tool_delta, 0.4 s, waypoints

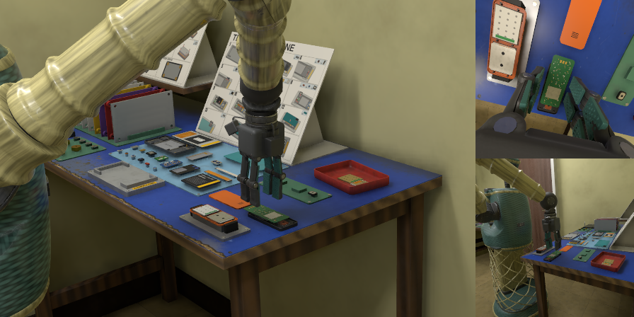R 15 585 1513, -5 100 6, 80 0 60, 45. Base. Camera 645, -2 32 95, 100 6 0

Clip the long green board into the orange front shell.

R494506532500491501500
